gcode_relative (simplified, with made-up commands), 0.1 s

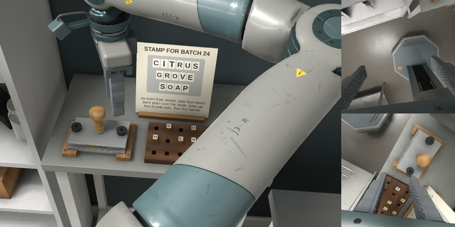R 511 -147 1095, 1 0 -100, 87 49 1, 46. L 330 162 1233, 0 0 -100, 0 -100 0, 128. Camera 6 -332 1611, 69 9 -72, 19 -98 6

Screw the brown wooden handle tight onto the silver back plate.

T1 G91 G1 X-14.0 Y-2.1 Z-0.2
